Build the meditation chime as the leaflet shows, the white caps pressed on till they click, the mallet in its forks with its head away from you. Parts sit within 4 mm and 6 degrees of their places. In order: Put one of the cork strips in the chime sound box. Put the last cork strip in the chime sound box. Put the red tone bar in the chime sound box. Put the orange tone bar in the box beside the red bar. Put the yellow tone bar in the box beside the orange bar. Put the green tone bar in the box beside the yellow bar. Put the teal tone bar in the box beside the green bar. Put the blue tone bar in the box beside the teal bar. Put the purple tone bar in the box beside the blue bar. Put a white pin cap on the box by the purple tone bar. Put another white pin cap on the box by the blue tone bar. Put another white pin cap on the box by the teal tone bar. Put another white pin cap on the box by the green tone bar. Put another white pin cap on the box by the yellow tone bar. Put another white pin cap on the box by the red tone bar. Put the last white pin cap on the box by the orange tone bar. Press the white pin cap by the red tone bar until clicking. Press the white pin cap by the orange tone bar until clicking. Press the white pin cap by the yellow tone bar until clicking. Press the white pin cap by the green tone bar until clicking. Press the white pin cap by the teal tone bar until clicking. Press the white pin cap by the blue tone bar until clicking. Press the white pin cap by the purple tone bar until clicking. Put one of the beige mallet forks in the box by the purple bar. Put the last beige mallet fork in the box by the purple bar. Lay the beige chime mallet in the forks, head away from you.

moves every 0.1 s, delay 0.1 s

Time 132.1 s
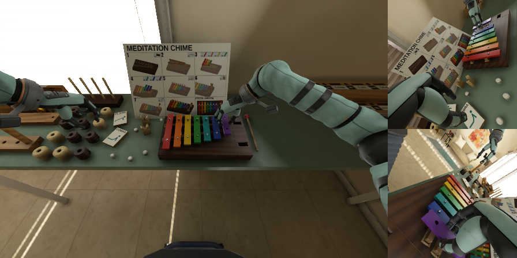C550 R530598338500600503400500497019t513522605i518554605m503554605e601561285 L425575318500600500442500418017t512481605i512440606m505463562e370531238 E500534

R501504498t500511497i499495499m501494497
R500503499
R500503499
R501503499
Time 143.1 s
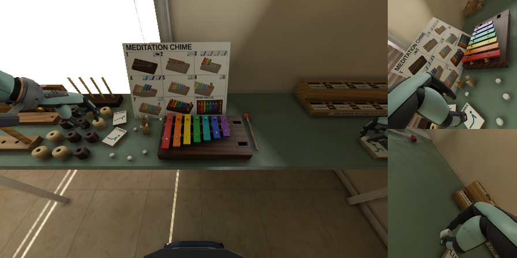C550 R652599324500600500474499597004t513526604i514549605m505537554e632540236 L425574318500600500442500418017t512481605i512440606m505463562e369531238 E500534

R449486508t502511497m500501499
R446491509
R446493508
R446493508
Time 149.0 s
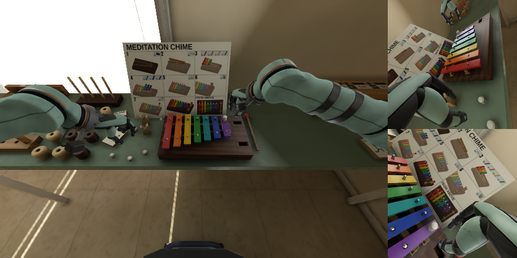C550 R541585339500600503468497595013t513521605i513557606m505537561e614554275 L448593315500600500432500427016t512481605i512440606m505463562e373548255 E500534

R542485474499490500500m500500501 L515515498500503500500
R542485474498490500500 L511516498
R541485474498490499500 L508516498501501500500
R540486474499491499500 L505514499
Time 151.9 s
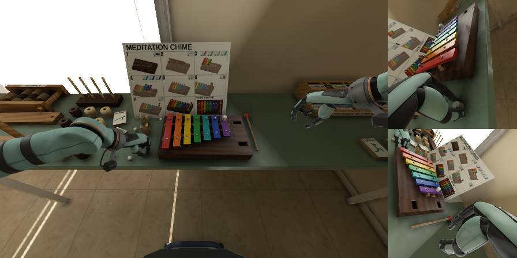C550 R576574317500600500443500582013t513521605i513557606m505537562e630532237 L455613315501600500429500430005t512474605i513451606m505463562e375562260 E500534

Li502511496
Lm500500497
hold
Lt502489497m500500497
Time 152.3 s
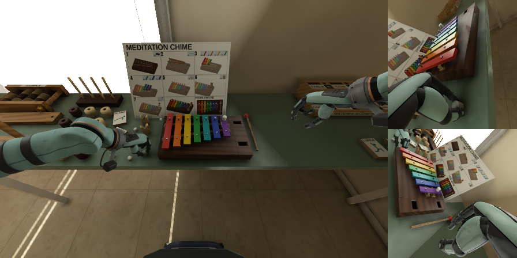C550 R576574317500600500443500582013t513521605i513557606m505537562e630532237 L455613315501600500429500430004t512473604i514451606m506463558e375562260 E500534

hold
hold
L499485499m500500498
L500469499
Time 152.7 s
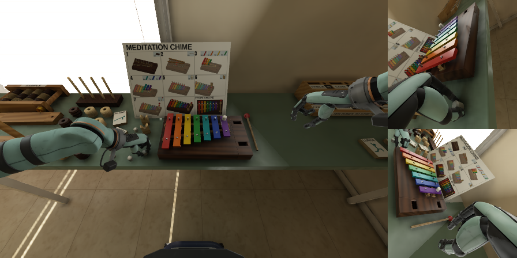C550 R576574317500600500443500582013t513521605i513557606m505537562e630532237 L455612315501600500429500430004t513474605i514451606m506463556e375560260 E500534

L501458500
L503452501m500500498
L511453504
L522459508
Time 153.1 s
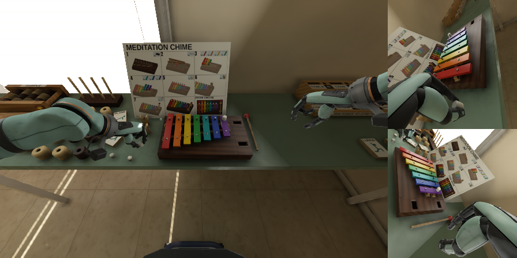C550 R576574317500600500443500582013t513521605i513557606m505537562e630532237 L456594316500600500429501430004t513474605i514451606m506463554e376551263 E500534

L533472514
L541484518
L544494519
L545499518
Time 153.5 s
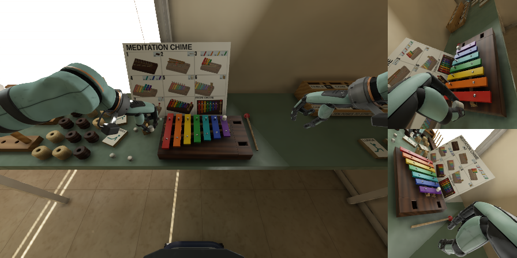C550 R576574317500600500443500582013t513521605i513557606m505537562e630532237 L471583323500600500429500430004t513474605i514451606m506463553e390551279 E500534

L545500519501499500500
L545501519
L545501519
L545501519
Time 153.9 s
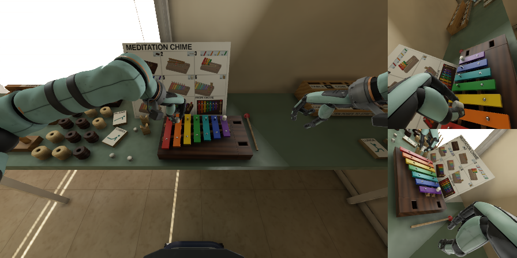C550 R576574317500600500443500582013t513521605i513557606m505537562e630532237 L492584332500600499429499429004t513474605i514451606m506463553e409553292 E500534

L545502519
L544503519
L543506519
L539510517
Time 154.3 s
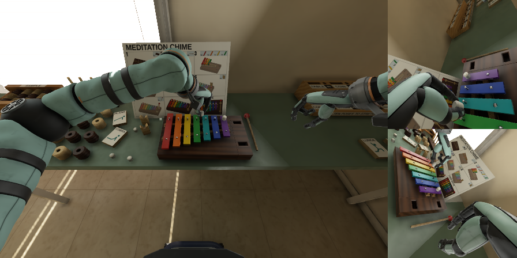C550 R576574317500600500443500582013t513521605i513557606m505537562e630532237 L512585340499600499429499430004t513474605i514451606m506463553e430553298 E500534

L525516510
L510520504
L501513501
hold
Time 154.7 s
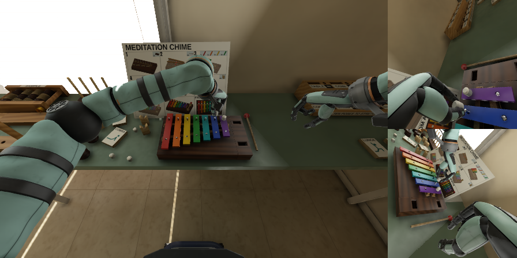C550 R576574317500600500443500582013t513521605i513557606m505537562e630532237 L521593344500600500429499430004t513474605i514451606m506463553e437558299 E500534

hold
hold
hold
hold
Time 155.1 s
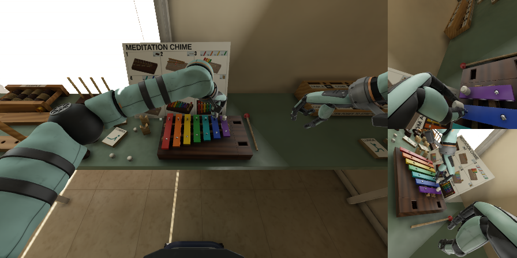C550 R576574317500600500443500582013t513521605i513557606m505537562e630532237 L521593345500600500429500429004t513474605i514451606m506463553e437558299 E500534

Lt503489497i501510497m500499499
L498498500
hold
hold
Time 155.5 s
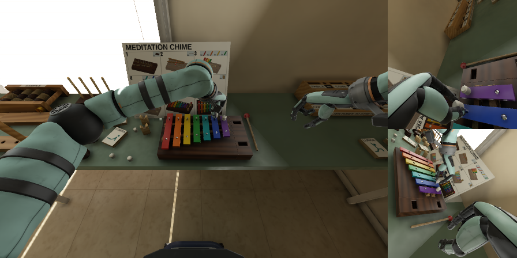C550 R576574317500600500443500582013t513521605i513557606m505537562e630532237 L521593345500600500429500429004t514473605i513451606m506462553e437558299 E500534

hold
L498500498501500500500
L497501498502500500500
L497502498502500499500
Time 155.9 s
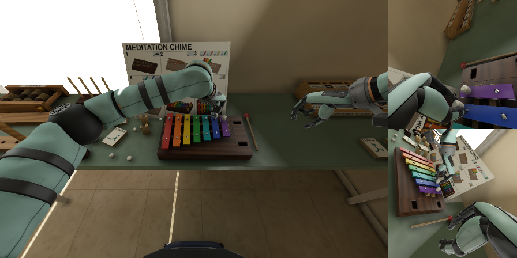C550 R576574317500600500443500582013t513521605i513557606m505537562e630532237 L521593345500600502429501429004t514473605i513451606m506462553e436558299 E500534

L498503498
L499504499t500489497i502511496
L500503499
L500503499
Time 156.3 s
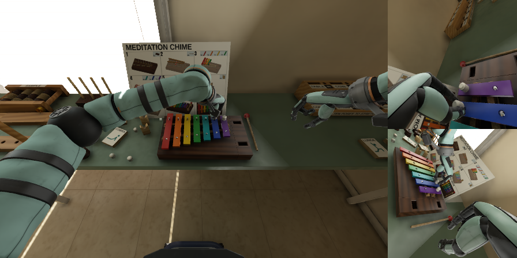C550 R576574317500600500443500582013t513521605i513557606m505537562e630532237 L521596345501600502429502429004t514473605i513451606m506462553e435560299 E500534

L499504499
hold
L499500499
hold
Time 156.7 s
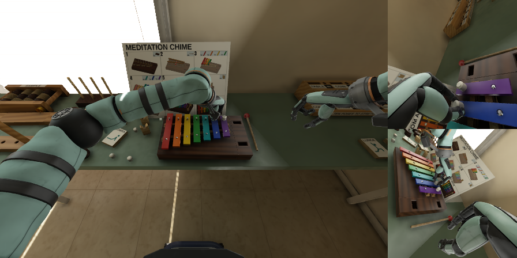C550 R576574317500600500443500582013t513521605i513557606m505537562e630532237 L521597345501600502429502429004t514473605i513451606m506462553e436561298 E500534

hold
Lt500492497i501508497
Lt500497499i500503499
Lt500501500i500499500
Lt500501500i500499500
Lt500502500i500498500
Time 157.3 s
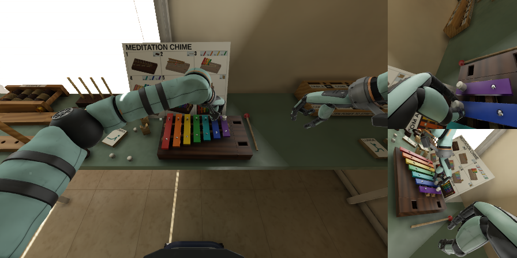C550 R576574317500600500443500582013t513521605i513557606m505537562e630532237 L521597345501600502429502429007t513475605i513449606m506462553e436561298 E500534

L498498499500501500500t500502500i500498500
L499495498t500506500i499493500m500500501
L499491498500500500500t500507500i500491500m500500502
L499487499t500504500m500501506
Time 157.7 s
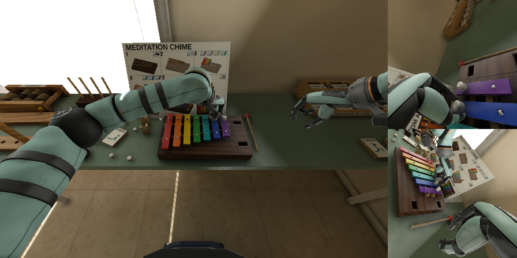C550 R576574317500600500443500582013t513521605i513557606m505537562e630532237 L521596345501600502429502430014t513480605i513444606m506462553e435560298 E500534

L499482499i500497500m500501507
L496475497m500501506
L489472494m500500504
L474479487500502500500
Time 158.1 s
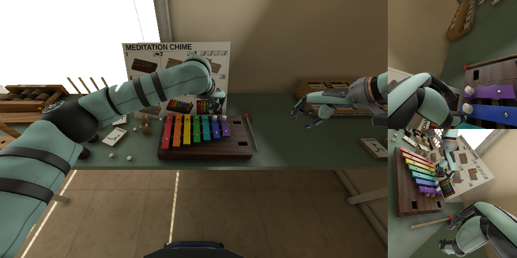C550 R576574317500600500443500582013t513521605i513557606m505537562e630532237 L518586344501600502429502430017t513481605i513440606m506463560e433554299 E500534

L460489481500504500500
L452497478499505500500m499500501
L451502477499505500500
L452503477499504501500
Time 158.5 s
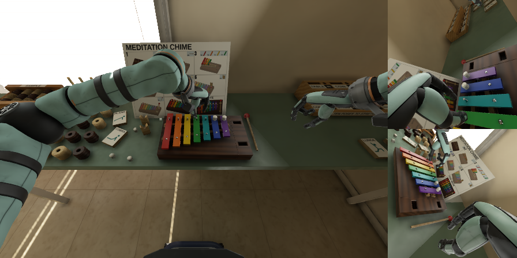C550 R576574317500600500443500582013t513521605i513557606m505537562e630532237 L500584335501600503424503435017t513481605i513441606m505463562e413555294 E500534

L453503478499504501500
L453504478499505500500
L452504477498505500500
L452504477498504501500
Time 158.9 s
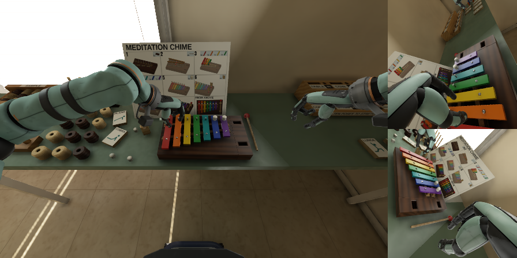C550 R576574317500600500443500582013t513521605i513557606m505537562e630532237 L479586326501600502420502440017t513481605i513441606m505463562e393555282 E500534

L452504478499504501500
L453504478499505501500
L453505478499505501500
L453508478499504500500
